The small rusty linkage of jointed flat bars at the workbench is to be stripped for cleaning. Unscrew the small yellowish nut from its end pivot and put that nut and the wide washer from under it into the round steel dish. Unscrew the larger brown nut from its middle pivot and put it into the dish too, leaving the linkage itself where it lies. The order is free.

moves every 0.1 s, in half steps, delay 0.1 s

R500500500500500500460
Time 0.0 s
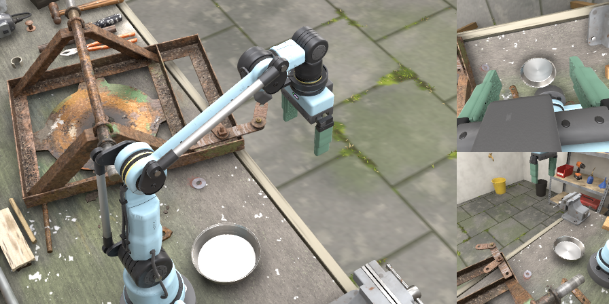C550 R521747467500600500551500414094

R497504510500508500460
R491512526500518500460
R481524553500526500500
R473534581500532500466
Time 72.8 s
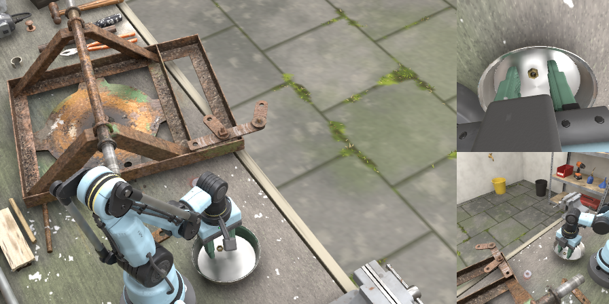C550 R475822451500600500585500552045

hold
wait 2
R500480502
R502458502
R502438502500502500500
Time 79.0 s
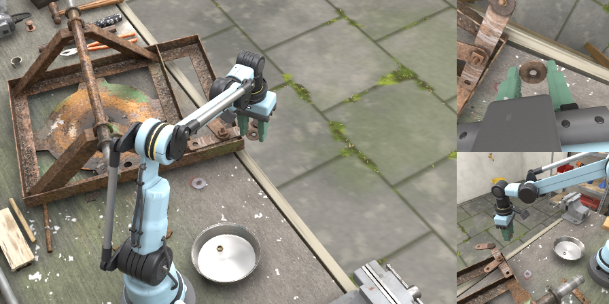C550 R495797509500600501589500454037

R479500373498558500500
R479500371498560500500
R479502371498562500500
R481502371498562500500
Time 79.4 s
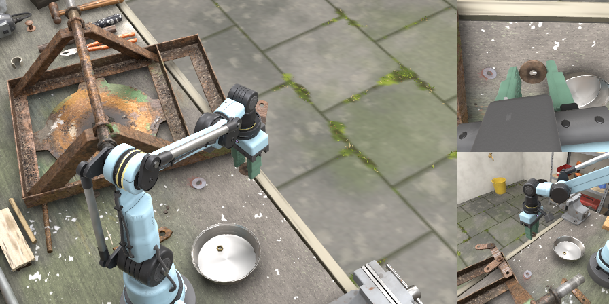C550 R490797484500600500564500423037

R481500371498562500500
R479500371498560500500
R479510375500558500500
R483524383500556500500
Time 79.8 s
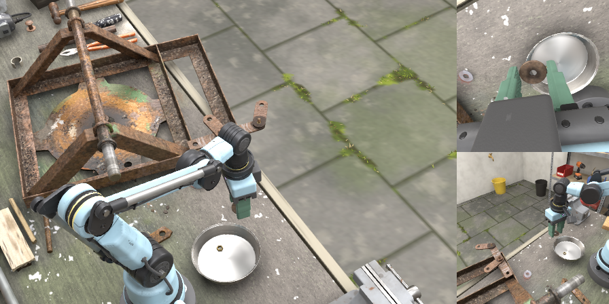C550 R486798458500600500526500404037

R487546411498554500500
R491562445498550502500
R495558474498544502500
R499540490500536500500
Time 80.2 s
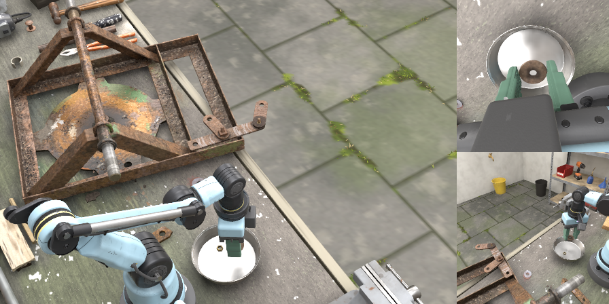C550 R484808442500600500490500400037

R500520498500522500500
hold
R500500502500502500500
hold
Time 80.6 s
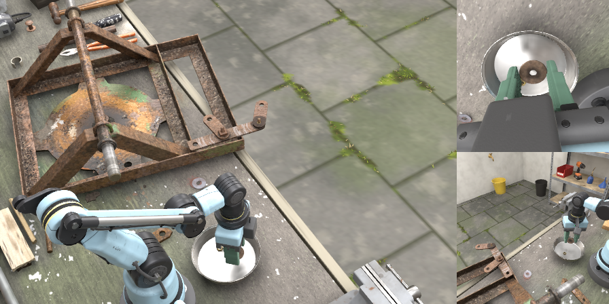C550 R484812441500600500477500403037

hold
hold
R502516500
R502532502
R502544502
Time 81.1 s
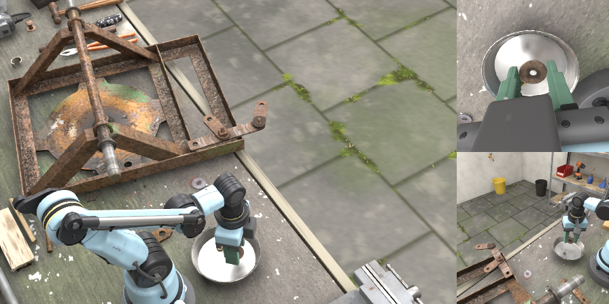C550 R484813442500600500477500403037

R500544502
R500536500
R500522500
R500510500
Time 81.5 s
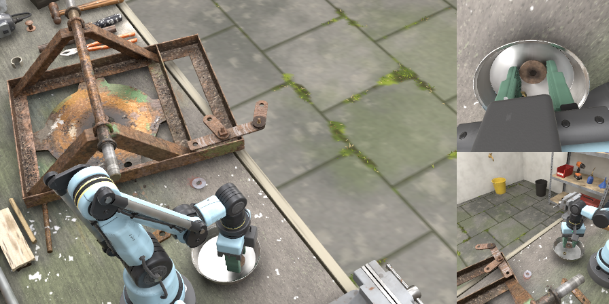C550 R484821442500600500477500403037

hold
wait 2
R500500500500500500510
R500500500500500500506
hold
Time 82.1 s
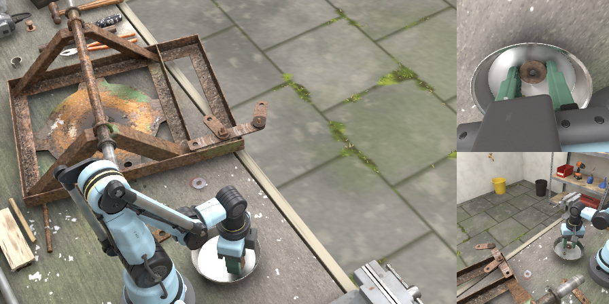C550 R484822442500600500477500403037

hold
hold
hold
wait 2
R500482500
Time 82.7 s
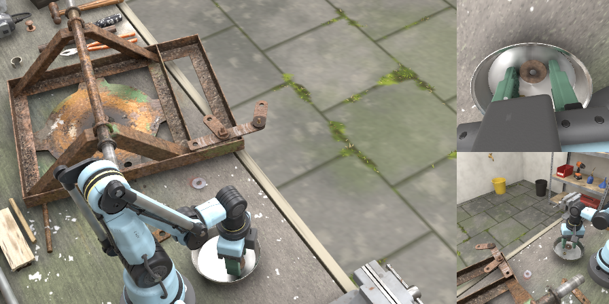C550 R484822442500600500477500403043

R500460500
R500438502500504500500
R500426502500508500500
R500420508500510500500
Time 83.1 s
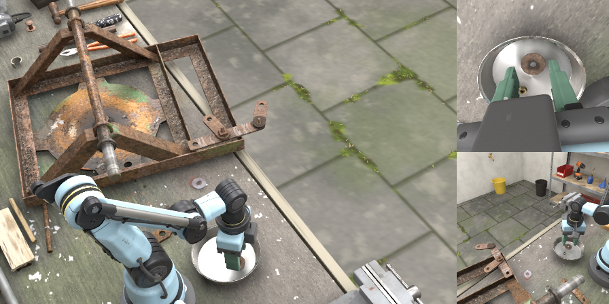C550 R484815442500600500476500403043

R496412532500516500500
R494410562500524500500
R491434594500530500500
R489462618500534500500
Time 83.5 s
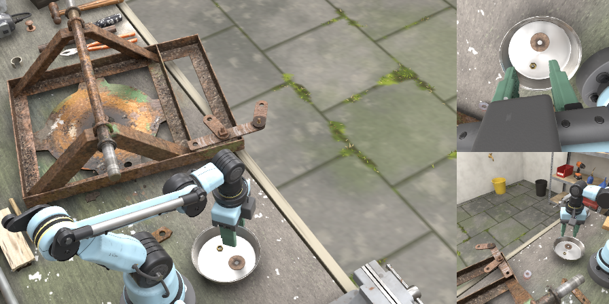C550 R483798448500600500465500406043

R489486632500536500500
R488496634502538500500
R486502635502540500500
R486502635502540500500
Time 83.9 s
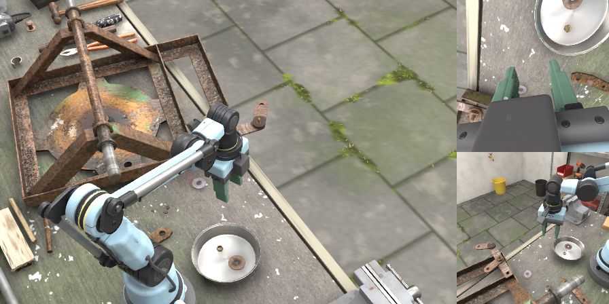C550 R481793472500600499444499417043

R488502636502540500500
R488502634502538500500
R488504636502538500500
R487508631502536500500
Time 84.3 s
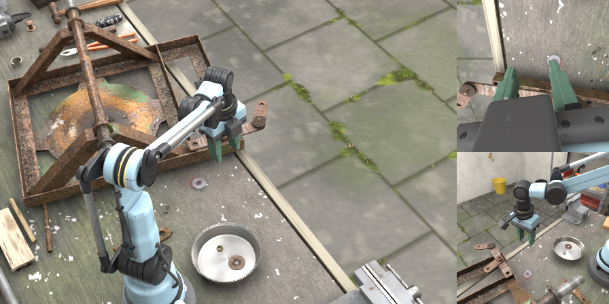C550 R479793499500600499423499436043

R489516616502534500500
R491524594502532500500
R495530560502528500500
R496530530502524500500
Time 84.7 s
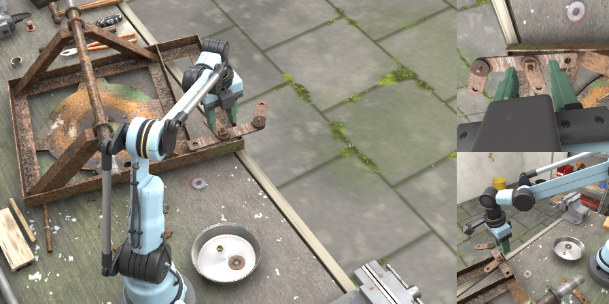C550 R477795522500600499410499456043

R499520510502514500500
hold
R500502500500502500500
hold
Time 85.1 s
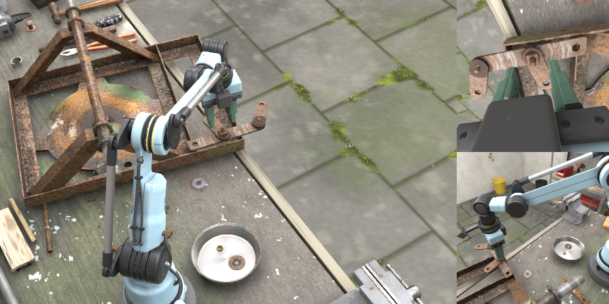C550 R476799526500600500406500466043

hold
R500516500500498500489
R502532500
R502542500500498500500
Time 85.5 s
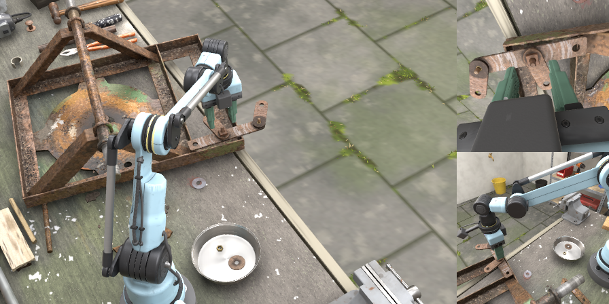C550 R476800525500600500406500466043

R500542500500498500500
R500534500
R500522500
R500510500
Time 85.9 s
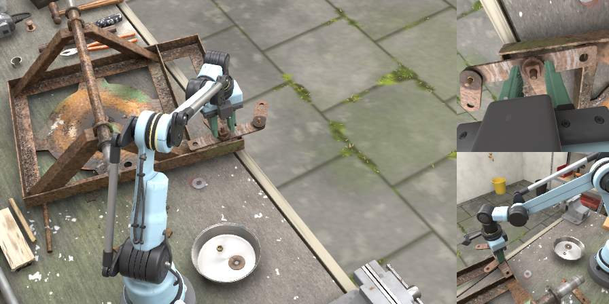C550 R476808525500600500406500465032

hold
hold
hold
R500500500500500500468
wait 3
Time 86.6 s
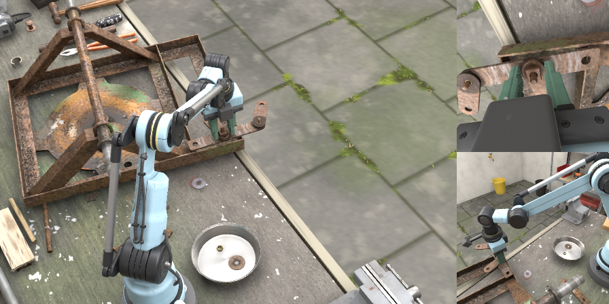C550 R476810525500600500406500465032

hold
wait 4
R500504500
R500506500500490500500
R500506500500474500500
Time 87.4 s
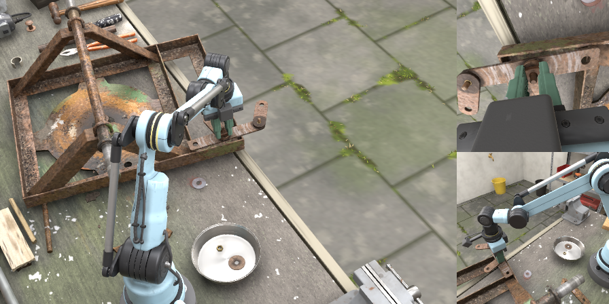C550 R476810525500600500406500465018

R500506500500444500500
R500506500500410500500
R500506500500384500500
R500506500500374500500
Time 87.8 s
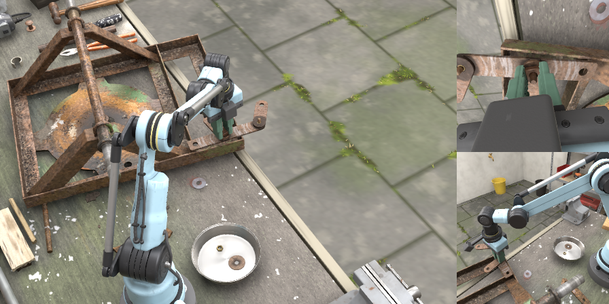C550 R476810525500600500424500435018

R500504500500374500500
R500504500500372500500
R500504500500372500500
R500502500500372500500
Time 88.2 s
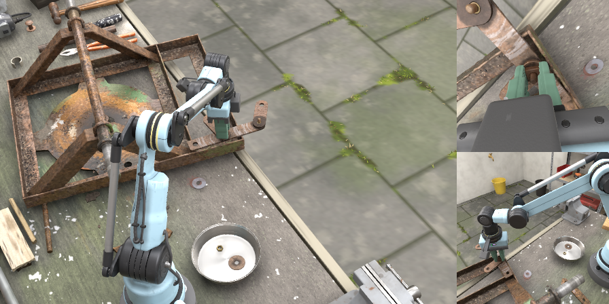C550 R476810526500600500500500400018

R500502500500372500500
R500502500500370500500
R500500498500372500500
R500500498500374500500
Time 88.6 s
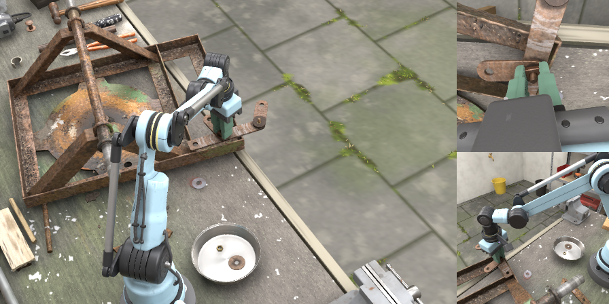C550 R476810526500600500578500437018

R500500500500374500500
R500500500500374500500
R500500500500374500500
R500500500500374500500
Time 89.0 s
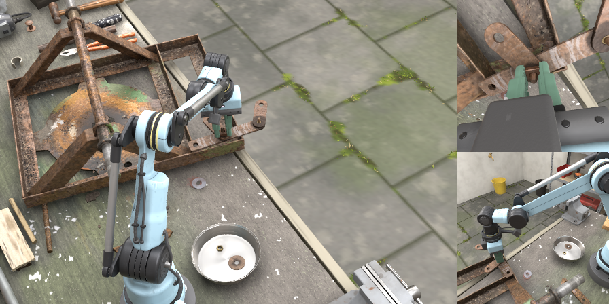C550 R476810526500600500598500520018

R500500500500374500500
R500500500500374500500
R502500500500372500500
R502500500500374500500
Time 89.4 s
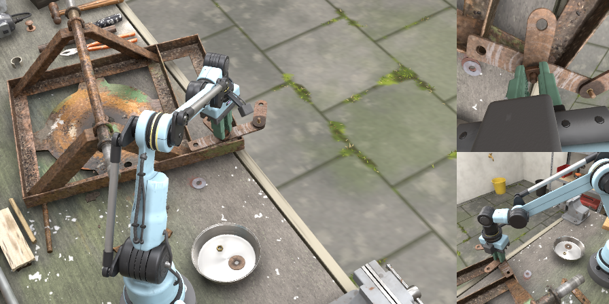C550 R476810525500600500547500588018

R502500502500376500500
R500500502500374500500
R500500502500372500500
R500500500500374500500
